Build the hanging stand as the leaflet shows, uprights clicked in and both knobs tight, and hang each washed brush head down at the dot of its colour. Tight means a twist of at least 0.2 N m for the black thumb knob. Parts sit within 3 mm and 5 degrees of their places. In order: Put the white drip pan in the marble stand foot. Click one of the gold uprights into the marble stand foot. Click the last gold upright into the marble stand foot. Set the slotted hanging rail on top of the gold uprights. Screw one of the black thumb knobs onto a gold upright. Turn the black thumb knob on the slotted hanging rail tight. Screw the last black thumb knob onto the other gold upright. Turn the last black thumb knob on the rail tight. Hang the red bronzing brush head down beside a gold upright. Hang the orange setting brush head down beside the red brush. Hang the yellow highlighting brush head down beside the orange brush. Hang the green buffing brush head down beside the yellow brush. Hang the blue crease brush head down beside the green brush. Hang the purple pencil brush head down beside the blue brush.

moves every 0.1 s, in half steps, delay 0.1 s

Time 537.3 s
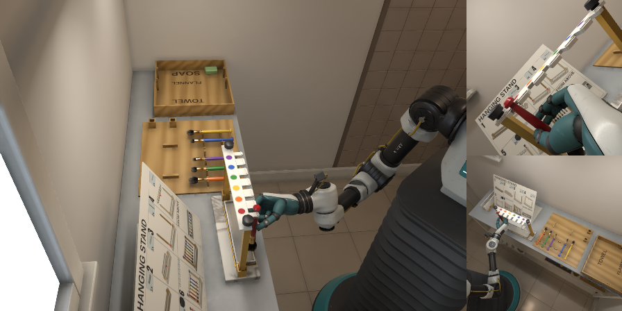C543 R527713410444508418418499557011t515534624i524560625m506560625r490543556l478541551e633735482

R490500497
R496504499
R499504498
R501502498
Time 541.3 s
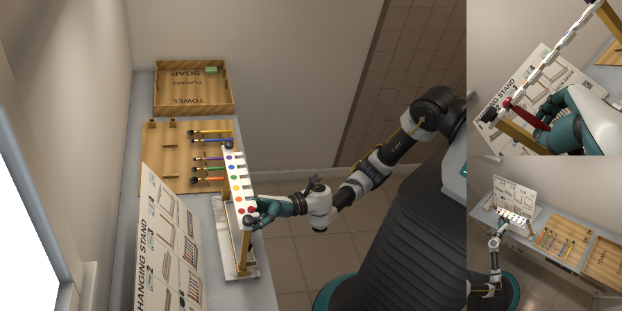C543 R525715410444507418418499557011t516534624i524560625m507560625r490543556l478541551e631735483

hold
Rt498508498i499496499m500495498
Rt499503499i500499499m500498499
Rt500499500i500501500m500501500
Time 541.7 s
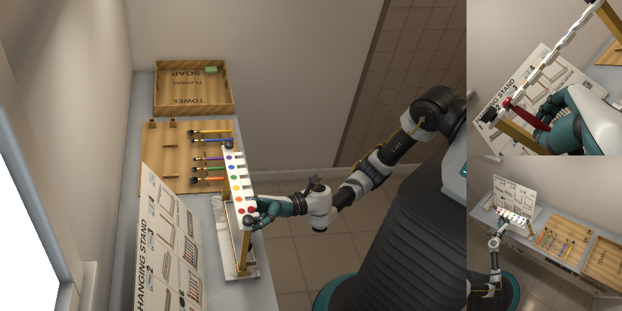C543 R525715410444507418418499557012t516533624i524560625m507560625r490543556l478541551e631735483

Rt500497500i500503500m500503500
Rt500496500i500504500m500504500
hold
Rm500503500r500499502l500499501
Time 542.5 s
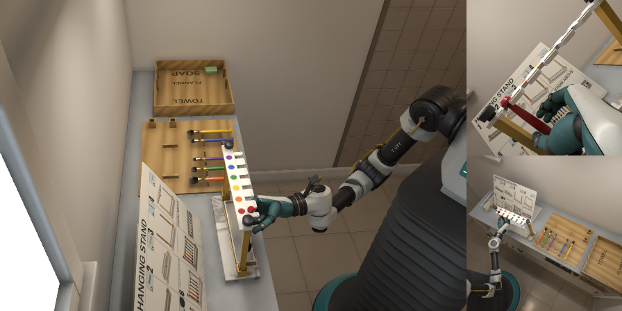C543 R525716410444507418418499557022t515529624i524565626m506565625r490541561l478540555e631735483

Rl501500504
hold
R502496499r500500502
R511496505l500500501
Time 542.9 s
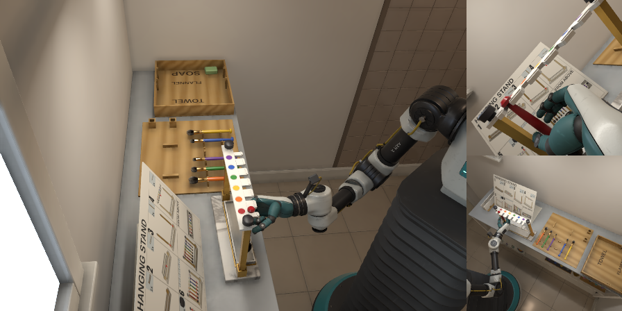C543 R525716410444507418418499557022t515529624i524565625m506565625r490539564l479539559e631735483

R521496512r500501501
R537498523502500499500r500501501
R549500531506500500500t500498500i500501500m500501500
R551508539518500497500
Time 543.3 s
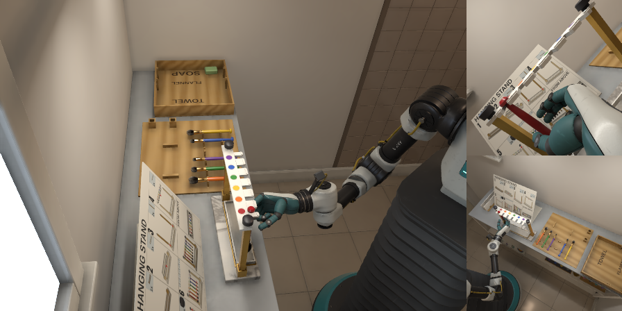C543 R532716415443509418418499557022t515528624i524566625m506566625r490540566l479539560e637733491

R543516547531498492500m500501500
R531526552546496490500
R523534552558496487500
R519536551562496486500
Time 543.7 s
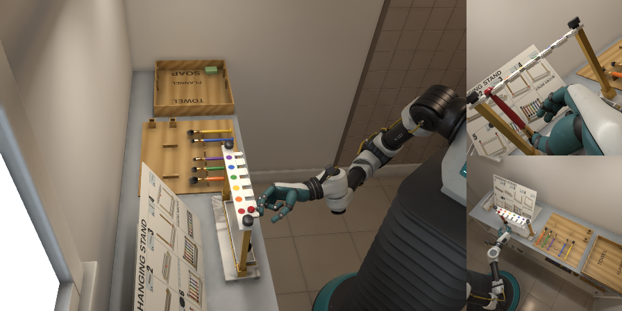C543 R540723427447539425416487552025t515527624i524566625m506566625r490540566l479539560e639726507

R518534547558496487500
R515526535544498490500
R509516521529500494500
R504508509515500498500
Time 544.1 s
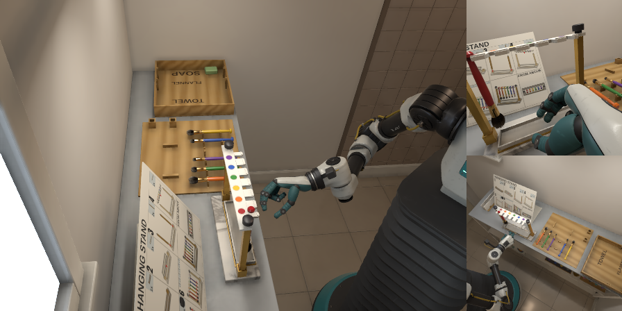C543 R543730436453565441413477544025t515527624i524566625m506566625r490540566l479539560e636720515

hold
hold
hold
hold
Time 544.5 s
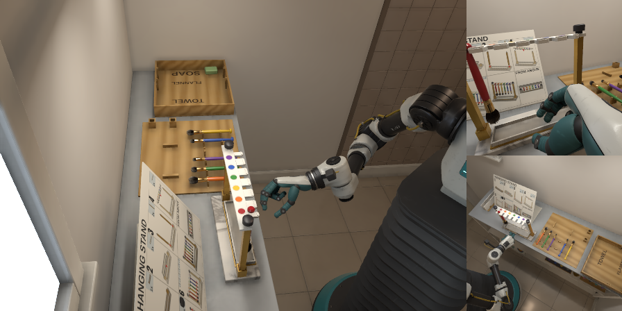C543 R543731437453567443413476544025t515527624i524566625m506566625r490540566l479539560e636720515

hold
R500496494
hold
hold
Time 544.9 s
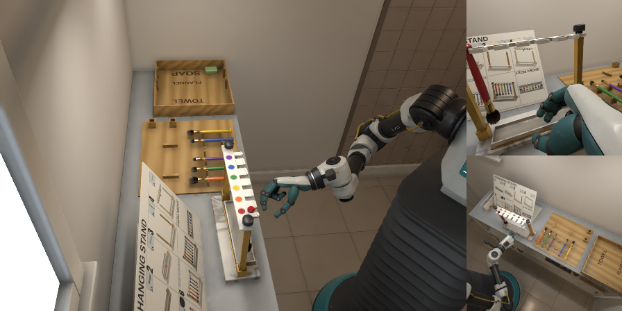C543 R543731436453567442413476544025t515527624i524566625m506566625r490540566l479539560e636720514

hold
B501496495
B505486481
B509474464
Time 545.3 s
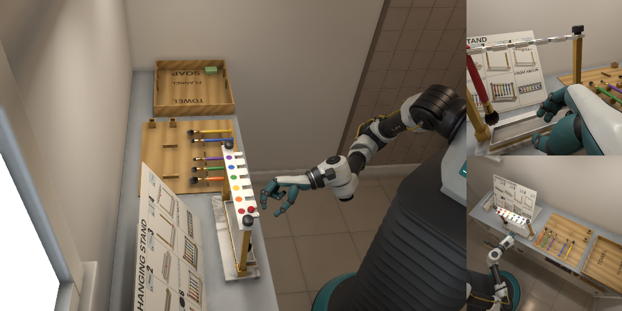C543 R542730440451566444415476546025t515527624i524566625m506566625r490540566l479539560e636720517

B511465451
B512462448
B511467454
B508477468
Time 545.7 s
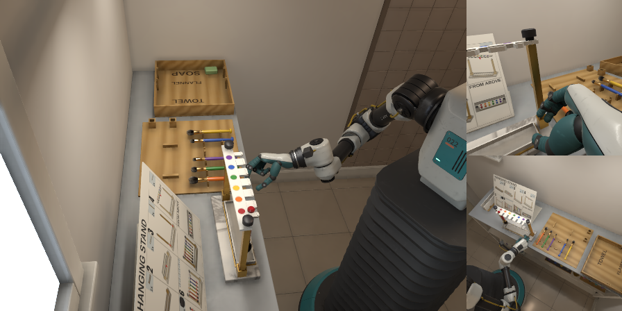C543 R528732471444567451422477558025t515527624i524566625m506566625r490540566l479539560e635720531

B503490486
hold
hold
hold
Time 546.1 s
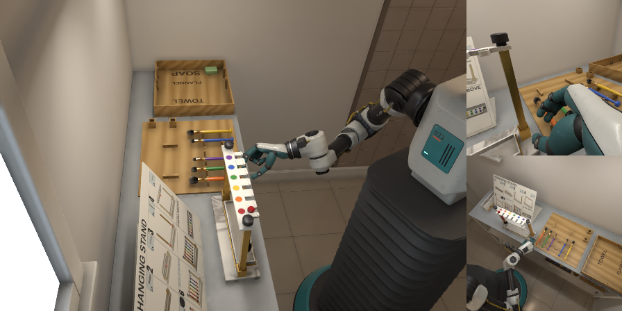C543 R529730474442566453424476560025t515527624i524566625m506567625r490540566l479539560e636721532

hold
hold
hold
hold
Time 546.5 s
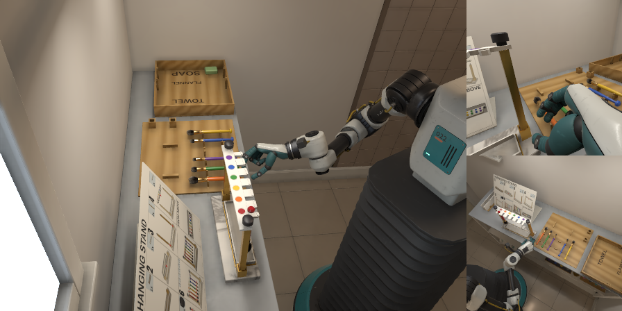C543 R528731475442567453424476560025t515527624i524566625m506567625r490540566l479539560e635720533

hold
hold
R494496500510496497500
R488494503523492492500
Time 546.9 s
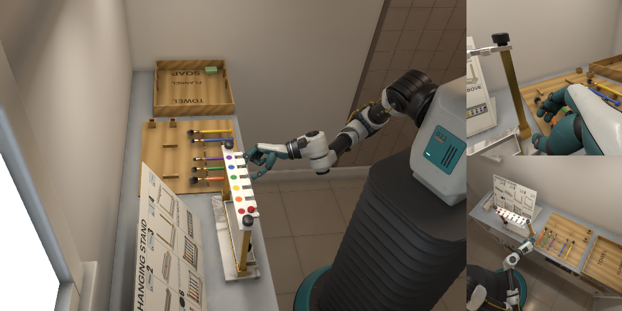C543 R528731475443569454423475558025t515527624i524566625m506567625r490540566l479539560e634720534

R479494506539486485500
R473494512554478478500
R471494516562472475500
R470496518565468471500
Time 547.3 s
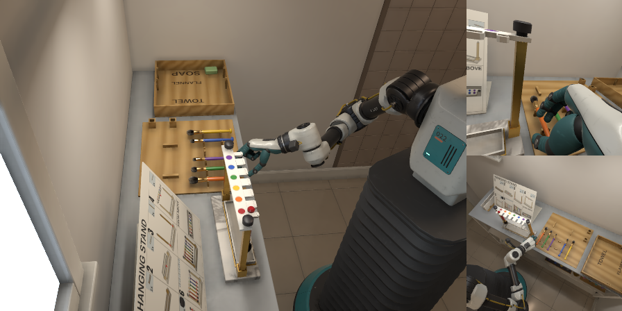C543 R523731479460588476411470535025t515527624i524566625m506567625r490540566l479539560e620715537

R472498520561462467500
R474496520559454465500
R476492520553448464500
R478492518545442462500
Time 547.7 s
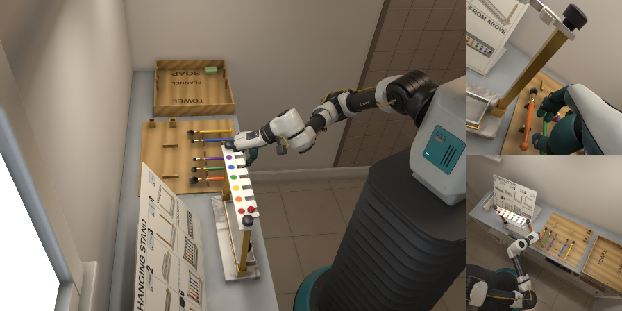C543 R518731485487599509401488493025t515527624i524566625m506567625r490540566l479539560e603706540

R479492516537438463500
R479492510527434464500
R481492507517430467500
R482494503506430470500
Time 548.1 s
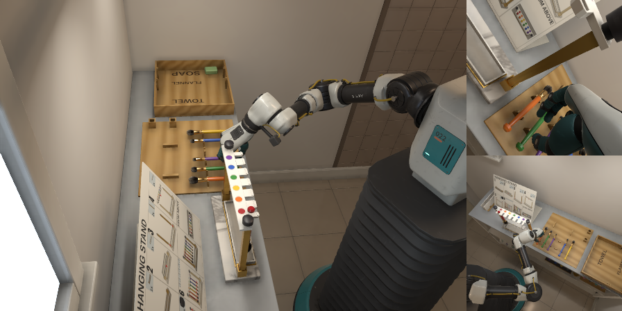C543 R515730489504596529417519447025t515527624i524566625m506567625r490540566l479539560e591697540

R480496500498428476500
R480500496489424481500
R481502492483424489500
R481506488477426492500
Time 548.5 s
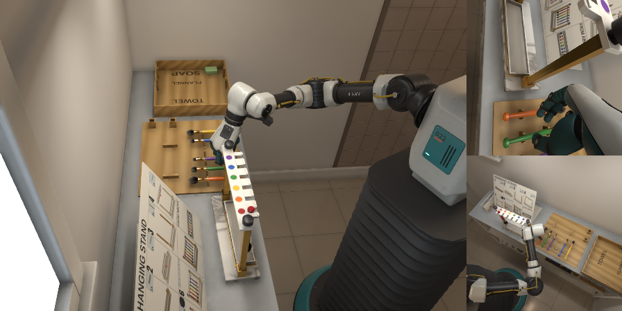C543 R510730489503597525461524411025t515527624i524566625m506567625r490540566l479539560e584695535

R483510485470430498500
R483514483468436503500
R487512487473452506500
R493510489482470505500
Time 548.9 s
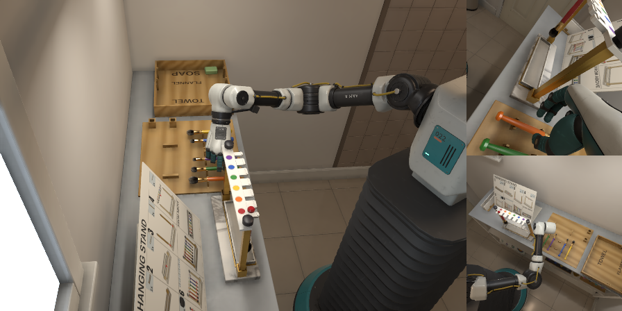C543 R505734485495600503506503400025t515527624i524566625m506567625r490540566l479539560e579697528

R498504494492486503500
R502498498498496502500
hold
R504496500
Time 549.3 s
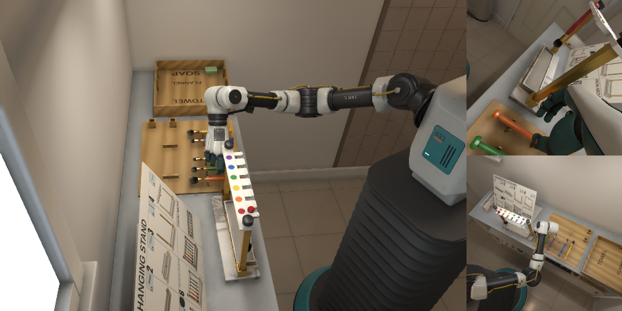C543 R505735484494600499512500401025t515527624i524566625m506567625r490540566l479539560e578698526

R504500500
R502508500
R502520500
R504536500
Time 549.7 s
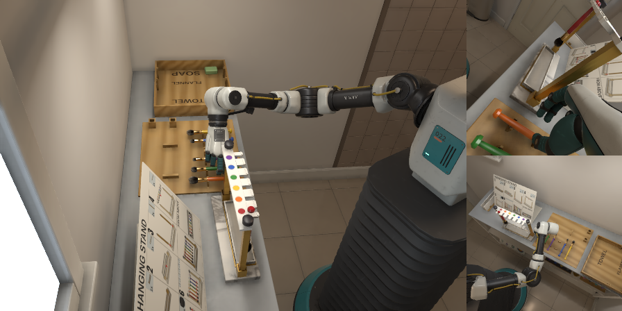C543 R505737484494600499512500401025t515527624i524566625m506567625r490540566l479539560e578699526

R504548502502500500500
R502546502
R500534500
R502520498500500500500
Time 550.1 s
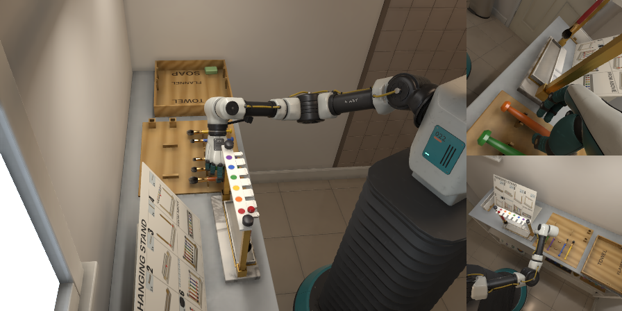C543 R505747485494600500512500401025t515527624i524566625m506567625r490540566l479539560e579703523

R502510498
R502502500
R502498500
hold
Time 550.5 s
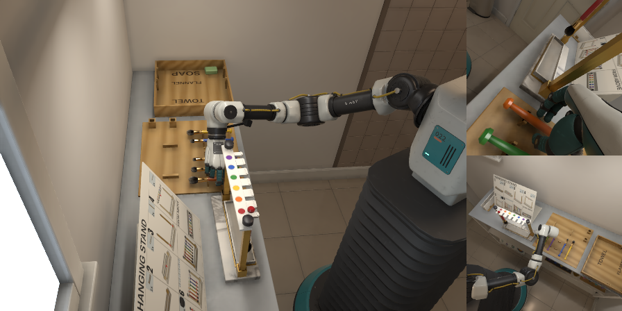C543 R505749485494600499512500401025t515527624i524566625m506567625r490540566l479539560e579703522

hold
hold
R504496498
Rt501503499i499499500m500498499
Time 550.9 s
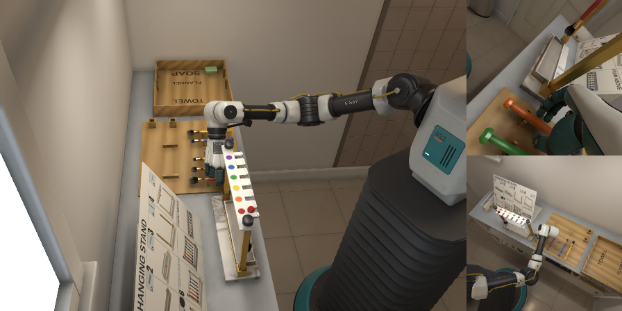C543 R505749485494600500512500401025t515527624i524566625m506567625r490540566l479539560e579704522

R502496498t501508499i499497500m500496499r500500498l500500498
Rt500504500i500496500m500495500r500500501l501500500
Ri500496500r500500501
Rt500502500i500496500m500496500r500500501l500500501
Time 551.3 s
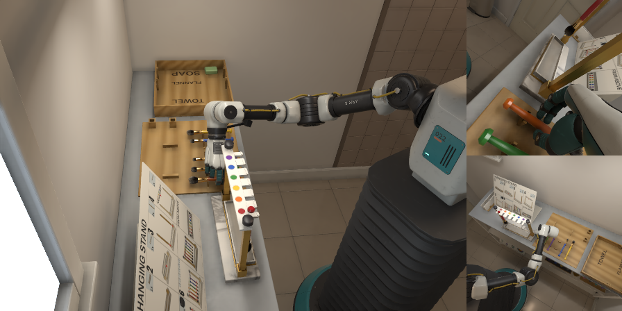C543 R505749485494600500512500401016t515532624i524563625m506562625r490540566l479539559e579704522

Rt500503500i500496500m500495500
Ri500496500m500495500
Rt500498500i500495500m500501500
Rt500501500i500499500m500499499
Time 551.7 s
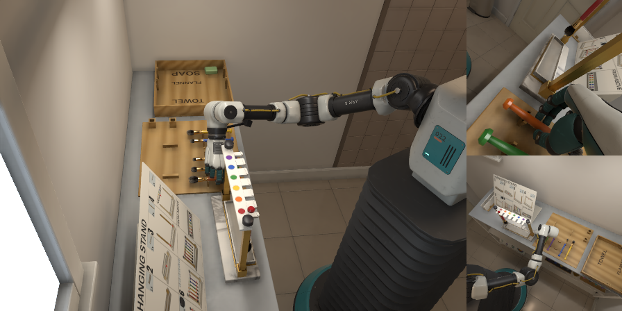C543 R505749485494600499512500401012t515532624i524559626m506559626r490540566l478539560e579704522

Rt500506498i500499499m500497498r500500499l500500499
Rt501512497i499498498m500494498r500500497l501500497
Rt501513496i499496498m500494498
R504492498t501511497r500500497l501501497
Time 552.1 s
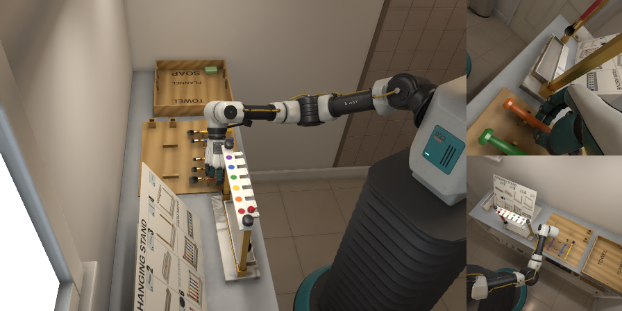C543 R505749485494600500512500401010t515534624i523559625m506559625r490540564l479539557e579704522

R504484498r500500497l501500498
R502464498r500500497l500500498
R502440498r500500497l500500498
R498426504500508498500
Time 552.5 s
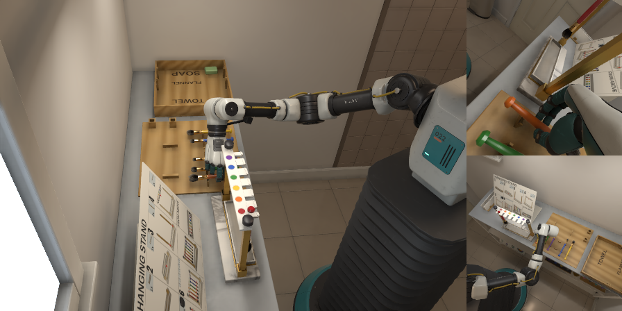C543 R505742485494600500512500401010t515534624i523559625m506559625r490540560l479540555e579701524

R491426511498522494500m499494497r500501497l500501498
R482432519497536492500
R476444524497548490500
R472452528495556488500r499501498l500501498
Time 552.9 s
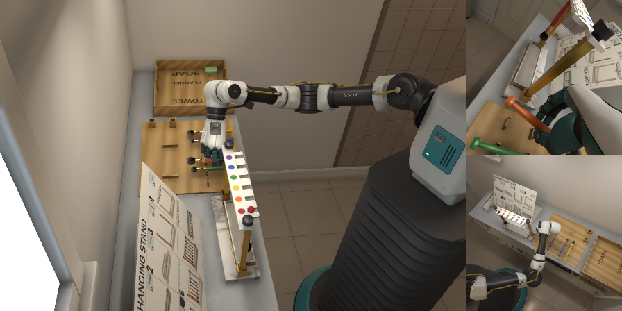C543 R501729489500600499487499401010t515534624i523559625m506558625r490541558l479541553e578693530

R472456530495556488500
R476462526497548490500
R485472517498534494500r500502499
R491484507500520496500
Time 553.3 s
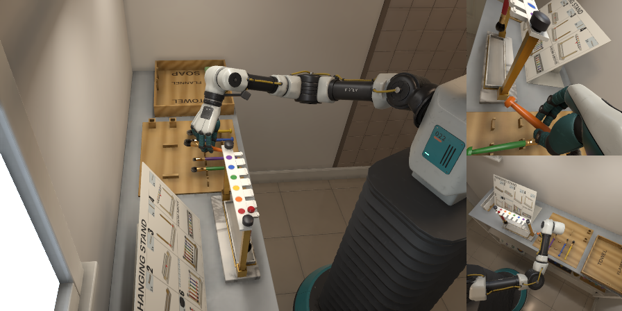C543 R495721494507600495453499412010t515534624i523559625m506558625r490542556l478542551e578688534

R498492502500508500500
hold
hold
hold
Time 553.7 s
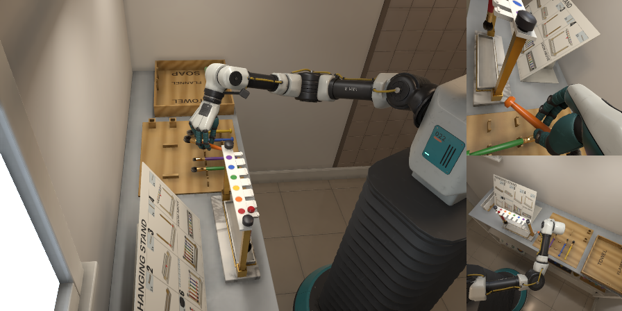C543 R495721494507600494450499413010t515534624i523559625m506558625r490543556l478542551e578688534

hold
hold
R506496500
hold
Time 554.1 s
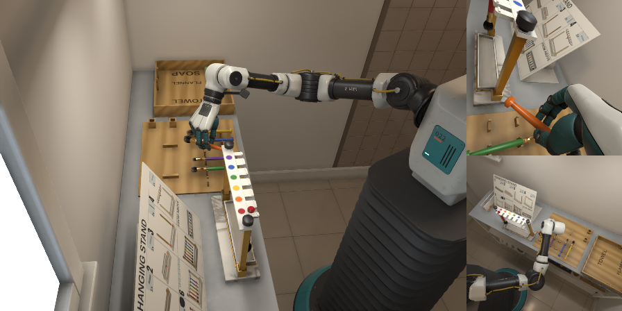C543 R495721494507600494450499413010t515534624i523559625m506558625r490543556l478542551e578688535

R506494500
hold
hold
hold
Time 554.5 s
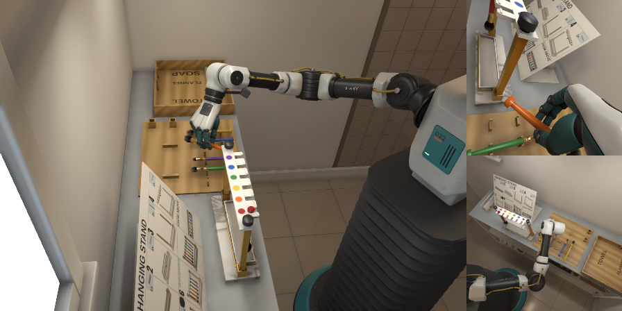C543 R495720495507600494450499413010t515534624i523559625m506558625r490543556l478542551e579687535

B499507495
B499520486
B498535476
B498547468
